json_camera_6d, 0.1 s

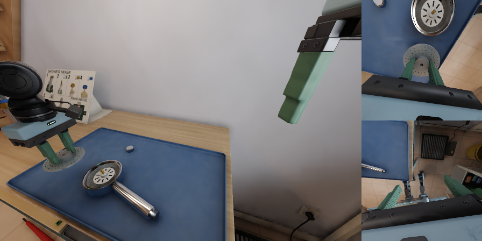R 192 -11 144, 0 88 48, 100 0 0, 110. L -340 97 348, -1 88 47, -17 47 -87, 34. Base. Camera 346, 0 -88 -48
{"right": {"position": [0.192, -0.011, 0.144], "rotation": [-0.001, -0.479, 0.878, 1.000, 0.002, 0.002], "gripper": 0.110}, "left": {"position": [-0.340, 0.097, 0.348], "rotation": [0.985, 0.092, -0.148, -0.174, 0.466, -0.868], "gripper": 0.034}, "base": [0.000, 0.000, 0.000]}

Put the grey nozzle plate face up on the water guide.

{"right": {"position": [0.192, -0.011, 0.144], "rotation": [-0.001, -0.480, 0.877, 1.000, 0.002, 0.002], "gripper": 0.110}, "left": {"position": [-0.288, 0.099, 0.339], "rotation": [0.985, 0.088, -0.151, -0.175, 0.464, -0.868], "gripper": 0.028}, "base": [0.000, 0.000, 0.000]}
